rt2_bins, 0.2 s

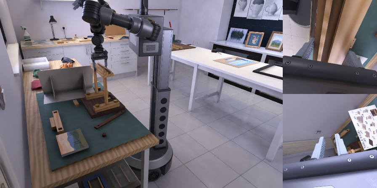R 548 -278 717, 60 62 -51, 0 -63 -77, 28. L 403 90 305, 0 1 -100, 96 27 0, 76. Base. Camera 463 1443 736, -24 -87 -43, -96 26 1

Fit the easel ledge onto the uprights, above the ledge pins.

0 128 128 128 128 128 128 191 128 128 106 128 128 128 102 128 128 128
